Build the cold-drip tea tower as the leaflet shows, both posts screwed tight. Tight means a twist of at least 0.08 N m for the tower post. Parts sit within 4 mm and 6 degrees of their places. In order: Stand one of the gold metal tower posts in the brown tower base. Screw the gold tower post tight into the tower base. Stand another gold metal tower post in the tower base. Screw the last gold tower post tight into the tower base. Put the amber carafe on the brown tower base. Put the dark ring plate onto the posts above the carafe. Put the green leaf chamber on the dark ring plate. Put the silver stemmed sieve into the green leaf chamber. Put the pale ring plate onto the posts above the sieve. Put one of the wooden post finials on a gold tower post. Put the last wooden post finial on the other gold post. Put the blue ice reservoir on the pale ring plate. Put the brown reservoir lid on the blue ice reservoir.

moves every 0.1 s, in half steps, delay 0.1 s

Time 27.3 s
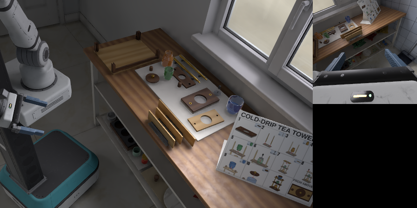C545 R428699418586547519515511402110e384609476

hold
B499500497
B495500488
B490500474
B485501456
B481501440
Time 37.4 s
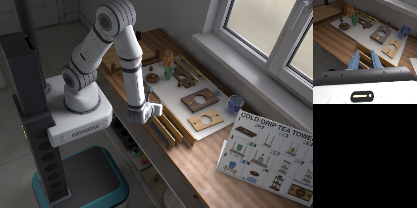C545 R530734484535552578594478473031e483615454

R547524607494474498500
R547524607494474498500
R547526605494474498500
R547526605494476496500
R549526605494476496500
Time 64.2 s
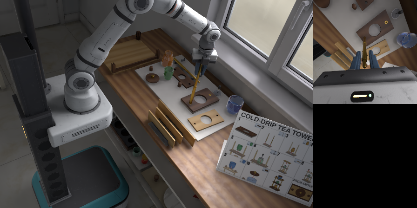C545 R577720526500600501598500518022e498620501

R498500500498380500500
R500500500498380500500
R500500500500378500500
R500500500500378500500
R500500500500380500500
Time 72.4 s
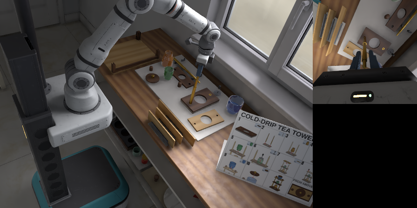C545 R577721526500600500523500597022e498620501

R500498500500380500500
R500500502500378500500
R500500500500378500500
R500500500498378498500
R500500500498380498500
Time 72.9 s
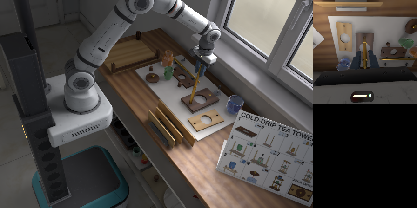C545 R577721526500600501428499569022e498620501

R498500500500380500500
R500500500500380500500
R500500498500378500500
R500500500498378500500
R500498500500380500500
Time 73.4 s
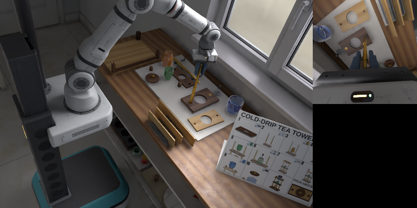C545 R577721526500600500404500472022e498620501

R500498500500380500500
R500500498500378500500
R498500500500378498500
R500500500500380498500
R500498500500404500500
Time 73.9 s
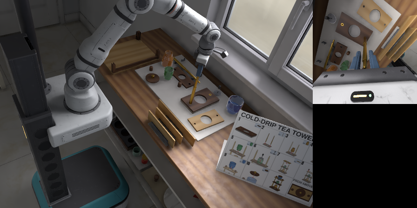C545 R577721526500600500475500403022e498620501

R500500500500448500500
R500500500500484500500
hold
hold
R500500500500500500479
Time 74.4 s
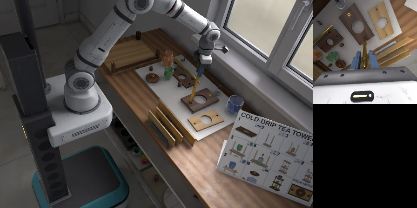C545 R577721526500600500509500400022e498620501

hold
hold
hold
R500500500500508500500
R500500500500548500500
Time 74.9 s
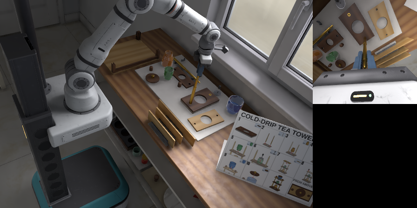C545 R577721526500600500509500400012e498620501

R500500500500590500500
R500502500500614500500
R500502500500620500500
R500502500502622500500
R500502500502622500500
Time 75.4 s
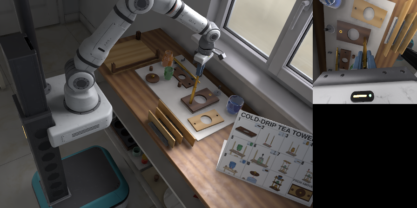C545 R577721526500600500433500425012e498620501

R500502500502620500500
R500502502502620500500
R500502500502622500500
R500502500502622500500
R500502500502622500500
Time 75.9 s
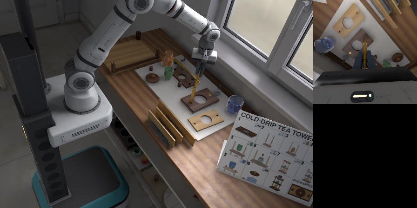C545 R577721526500600500402500520012e498620501

R500502502502620500500
R500502500502620500500
R500502500502622500500
R500502500502622500500
R502502500500622500500
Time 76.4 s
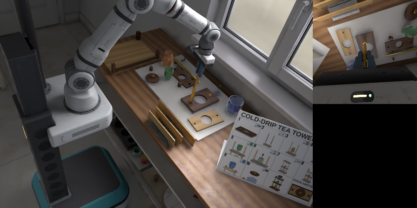C545 R577721526500600500468500595012e498620501

R502502500500620500500
R500502500500622500500
R500502500500622498500
R500502500500622500500
R502502500500620500500
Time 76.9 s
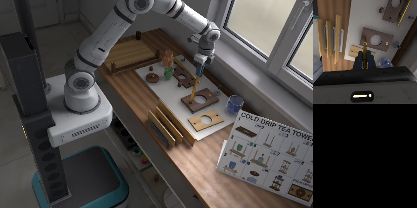C545 R577721526500600500566500575012e498620501

R500502500502620500500
R500502500500620500500
R500502500500622500500
R500502500500622500500
R500502500502622500500
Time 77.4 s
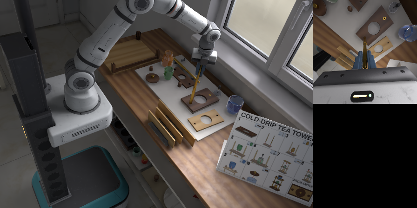C545 R577721526500600500598500481012e499620501

R500502500500622500500
R500502500500614500500
R500502500500574500500
R500502500500532498500
hold
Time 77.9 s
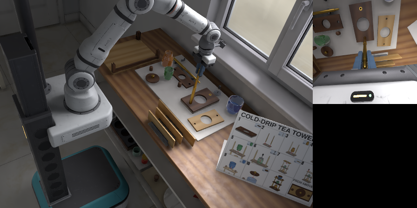C545 R577721526500600500551500414012e499620501

hold
hold
R500502500500498500510
hold
hold
hold
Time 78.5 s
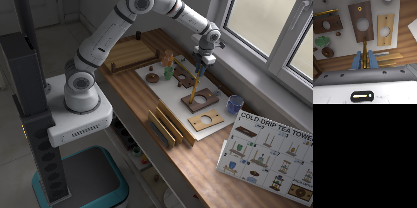C545 R577721526500600500550500413022e499620501

R500498500500474500500
R500498500500430500500
R500498500500396500500
R500498500500382500500
R500498500500380500500
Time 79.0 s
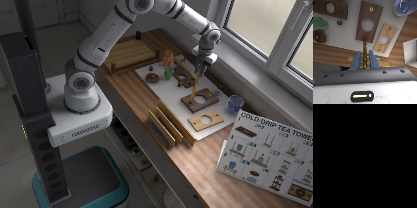C545 R577721526500600500585500448022e499620501

R500500500500380500500
R500500498500380500500
R500500498500380500500
R500498500500378500500
R498500500500378500500
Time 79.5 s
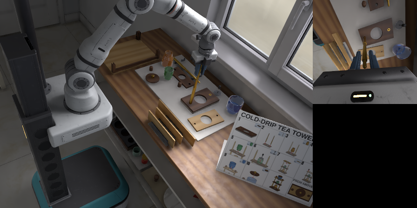C545 R577721526500600500588500547022e499620501

R498500500500380500500
R500500500500380500500
R502498500500380500500
R500500500500380500500
R500500500500380500500
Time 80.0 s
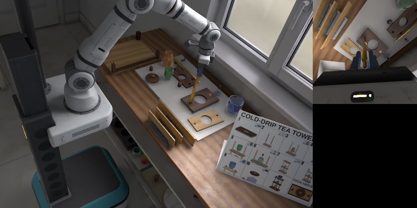C545 R577721526500600500504500600022e498620501

R500500500500380500500
R500498500500380498500
R498500500498378498500
R498500500498378500500
R500500500498380500500
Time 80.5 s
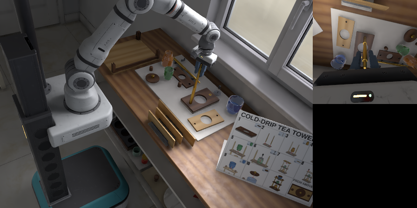C545 R577721526500600500416500554022e498620501

R502500500500380500500
R500498498500380500500
R500498500500380500500
R500500500500380500500
R500500500500378500500
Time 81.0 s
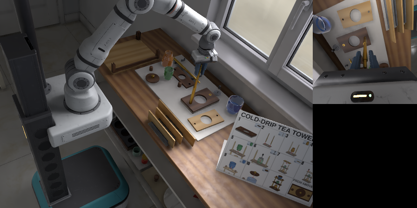C545 R577721526500600500411500455022e498620501

R498500500500378500500
R500500500500380500500
R500500500500380498500
R500500500500404498500
R498498498500448500500
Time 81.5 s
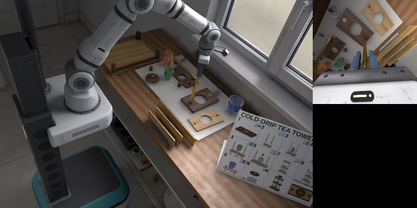C545 R577721526500600500493500400022e499620501

hold
hold
R500500500
R500500500500500500479
hold
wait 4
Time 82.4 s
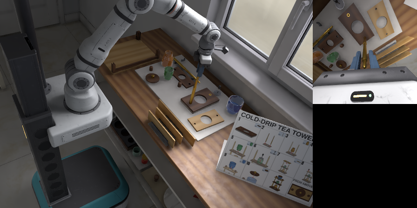C545 R577721526500600500506500400022e498620501

hold
hold
R500500500500508500500
R500500500500544500500
R500502500500586500500
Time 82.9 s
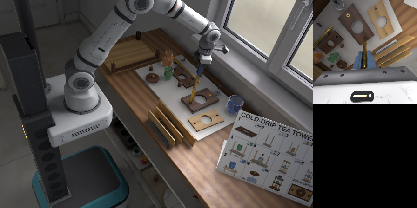C545 R577721526500600500502500400012e498620501

R500502500500610500500
R500504500500616500500
R500504500500616500500
R500504500500616500500
R500504500500616500500
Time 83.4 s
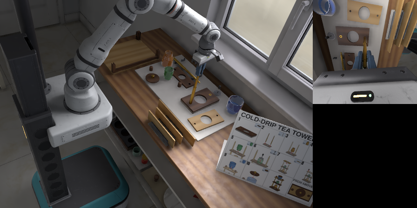C545 R577721526500600500420500440012e499620501

R500504500502616500500
R500504500502616500500
R500504500502616500500
R500504500500618500500
R500504500500618500500
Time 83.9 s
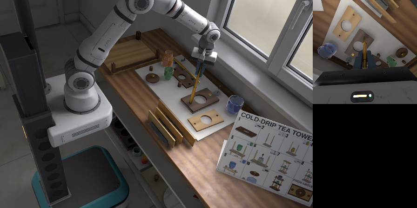C545 R577721526500600500406500534012e499620501

R500504500500616500500
R500504500502616500500
R500504500502616500500
R500504500500616500500
R500504500500616500500
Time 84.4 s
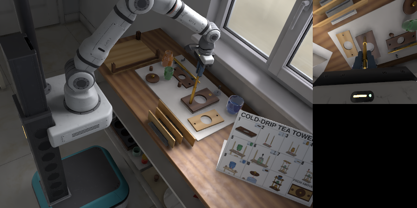C545 R577721526500600500479500598012e499620501

R500504500500616500500
R500504500500616500500
R500504500500616500500
R500504500502618500500
R500504500502618500500
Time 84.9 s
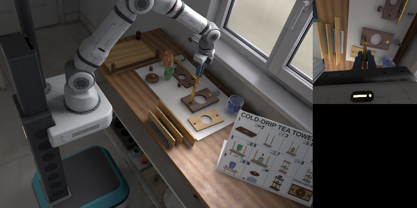C545 R577721526500600500570500571012e499620501

R500504500500618500500
R500504500500610500500
R500504500500572500500
R500502502500532500500
hold
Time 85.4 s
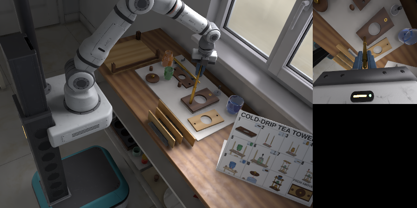C545 R577721526500600500600500498012e499620501

hold
R500502500
R500502500500500500525
hold
hold
hold
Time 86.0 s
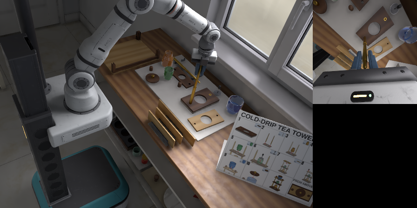C545 R577722526500600500600500496022e499620501

R500500500
hold
R500494500
R500484500
R500468500
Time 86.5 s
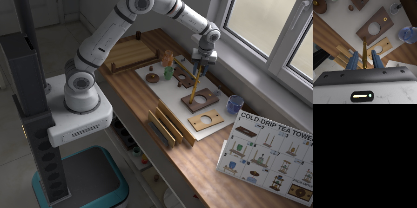C545 R577721526500600500600500496037e499620501

R500452500
R500438500
R498434498
R498444498
R500458500
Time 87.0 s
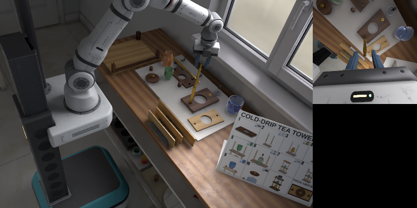C545 R577708526500600500600500496037e495617500

R500476500
hold
hold
hold
R500504516504496500506
R501510536506494502500
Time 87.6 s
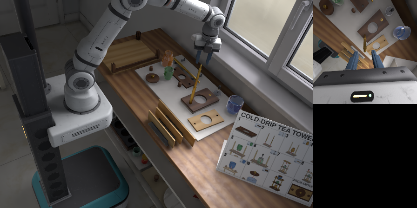C545 R577704526500600500600500496037e493616499

R500522564512488508500
R498536584516484512500
R499552596520480511500
R497564598522480511500
R495572596522480513500
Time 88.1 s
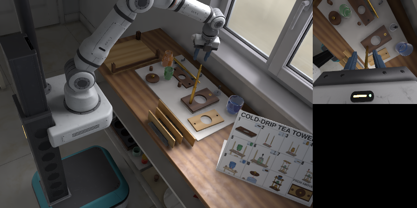C545 R577710542493599510600506507043e499621504

R495574592522480513500
R493576592522480513500
R493576592522480511500
R493574592522480511500
R493572592522480511500
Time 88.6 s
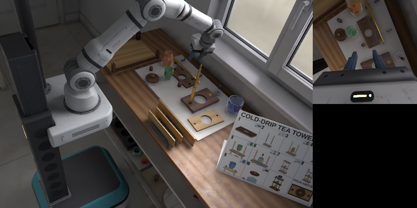C545 R575729565479594526595514526043e511635515

R491570592522480511500
R493570594522482511500
R493568596520482511500
R495568594518482511500
R494566590518484509500
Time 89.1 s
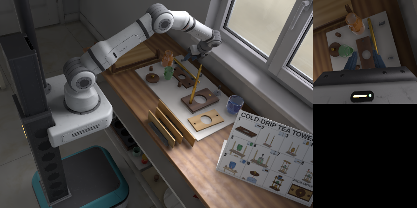C545 R573746589464585537588517545043e522655526

R494562580516486508500
R494546560512490506500
R495532540508494504500
R499514520506498502500
hold
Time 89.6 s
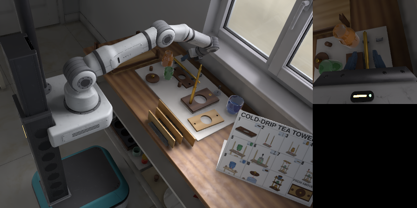C545 R572760607454578542581517556043e527678536

hold
hold
hold
R500506498
R498514498
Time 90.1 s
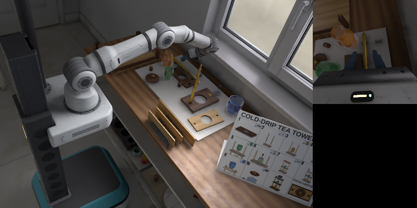C545 R572761608454577543581517557043e527679536

R496528496
R494536496
R494542494
R494540494
R494536494
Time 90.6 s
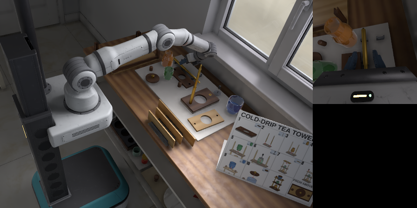C545 R571769607454577543581517557043e527682536

R496528496
R498518498
R500510500
hold
R498500500498500500500
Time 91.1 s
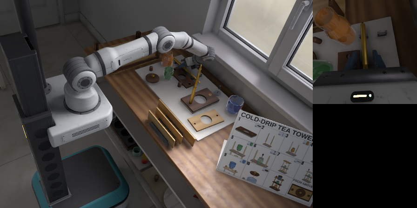C545 R570774606454577543581517557043e528685536

hold
hold
hold
R500500498500500500460
R500500500500500500460
R500500500500500500460
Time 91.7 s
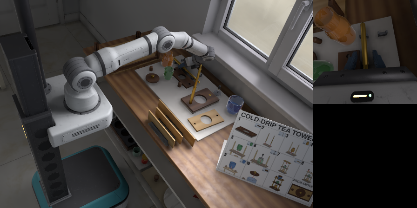C545 R570774606453578542581517557042e528685536

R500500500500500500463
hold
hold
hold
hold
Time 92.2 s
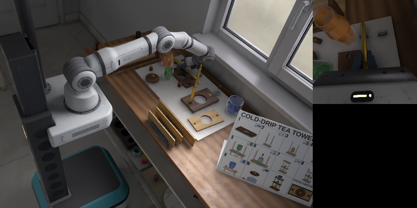C545 R570774606454578542581517556015e528685536

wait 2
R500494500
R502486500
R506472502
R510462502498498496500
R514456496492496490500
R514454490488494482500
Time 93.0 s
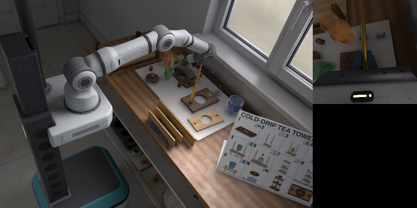C545 R571769606454579541580517557016e528683536

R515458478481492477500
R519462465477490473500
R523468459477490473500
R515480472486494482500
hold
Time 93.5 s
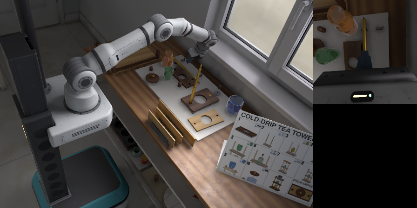C545 R576759599470592525579510561000e523670536

hold
R500502502502500502540
R498502504504502506540
R496506508508504512540
R494508512512506516540
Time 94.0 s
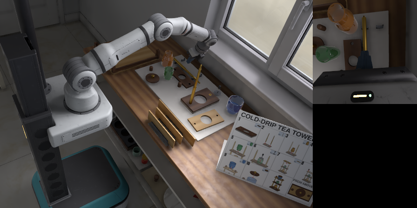C545 R576760599469591525579510560004e523669536

R494510512514508518534
R494508514514508518500
R494508514515508520500
R494506514514506518500
R496506510512506514500
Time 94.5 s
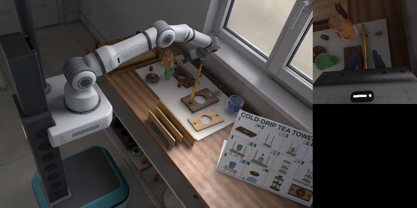C545 R575762603457582538581516557042e527677535

R498502508508504508500
R498502504
hold
hold
hold
R496508500
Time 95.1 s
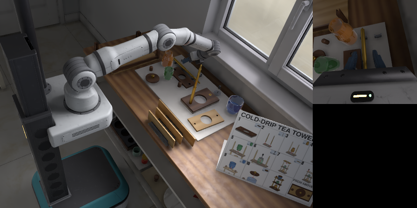C545 R574763604454578543581517556042e528681534

R492518500
R486532502500500502500
R484540504
R484544504
R486538504
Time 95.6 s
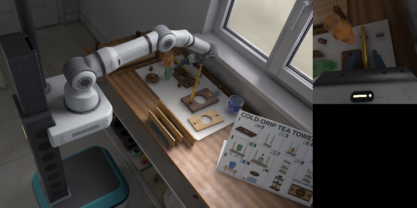C545 R572769605453577543581518556042e528682535

R490526502
R494514500
R496506500
hold
hold
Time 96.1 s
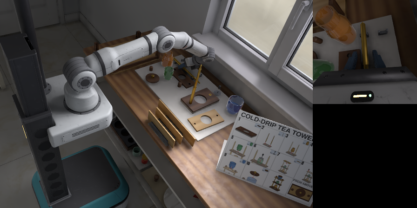C545 R570774605453577543581518556042e528685536

hold
R500498500500498500460
R500498500500498500460
R500500500500500500460
R500500500500500500461
hold
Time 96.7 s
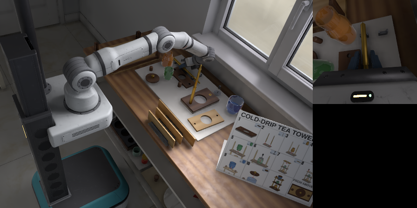C545 R570774605453577543581518556026e528685536

hold
hold
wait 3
R500494500
R500488500
R506472500500500498500
